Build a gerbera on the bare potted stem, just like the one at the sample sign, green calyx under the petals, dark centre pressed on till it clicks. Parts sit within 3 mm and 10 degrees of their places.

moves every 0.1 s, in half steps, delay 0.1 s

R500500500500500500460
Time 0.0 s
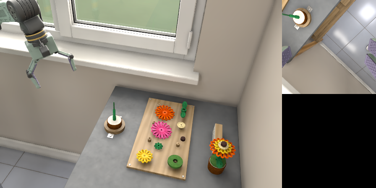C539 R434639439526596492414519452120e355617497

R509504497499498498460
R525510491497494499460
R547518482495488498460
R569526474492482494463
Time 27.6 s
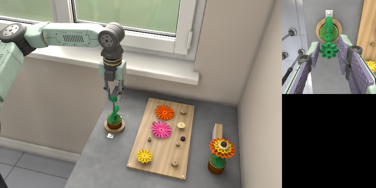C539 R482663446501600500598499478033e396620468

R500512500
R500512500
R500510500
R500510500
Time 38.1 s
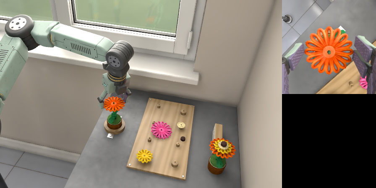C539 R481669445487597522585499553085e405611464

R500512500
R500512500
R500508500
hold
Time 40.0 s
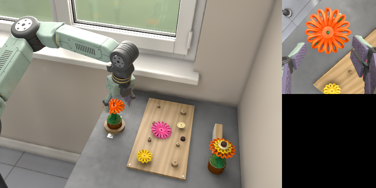C539 R487668437489598518585500553073e412612463

R561536415487500492500
R561536413487500492500
R561536413486500490500
R558534418486500490500e560534479
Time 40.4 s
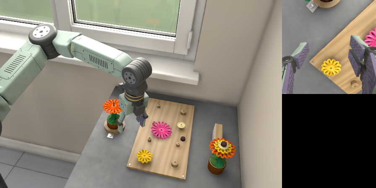C539 R501675419494599508585500553071e426617460

R551530429488500491500e552534480
R536528451
R517526477497500497500
R506516494
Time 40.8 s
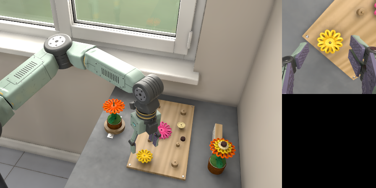C539 R511682404499600501585500553071e438623455

hold
hold
hold
R498512501
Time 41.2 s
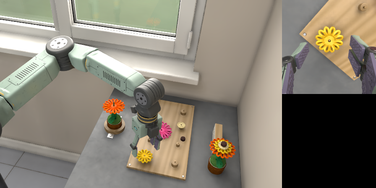C539 R512684403500600500585500553071e438624455

R500524500
R500530500
R500530500499502498500
R500526500
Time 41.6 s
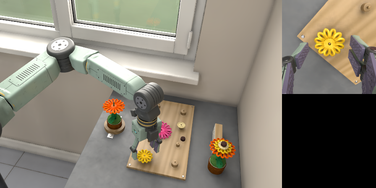C539 R512689403500600500585500553071e438626455

R500520500
R500512500
hold
hold
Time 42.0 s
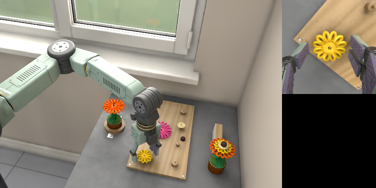C539 R512693403501600500585500552071e438628456

R500500500500500500482
hold
hold
hold
hold
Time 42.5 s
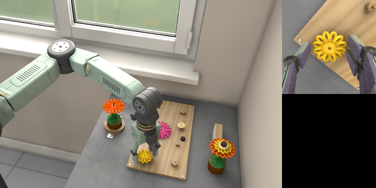C539 R512693403501600500585500552060e438628456

hold
hold
R500500500500500500494
hold
hold
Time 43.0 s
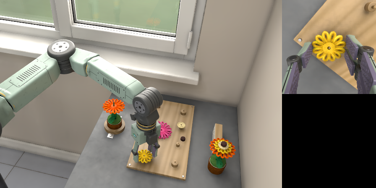C539 R512693403501600500585500552057e438628456

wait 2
R500486500
R497468503
R486452520
R473446537
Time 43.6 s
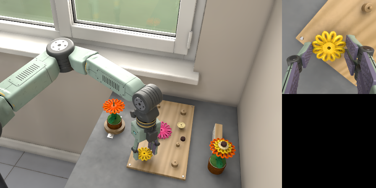C539 R511689404501600500585499552057e438627456

R458446557
R450444570
R445442579e422484532
R446444576
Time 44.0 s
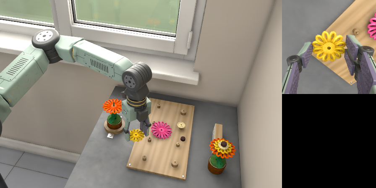C539 R502677416501600500585499552057e426621461

R447446574
R444444577
R444444577
R446448576
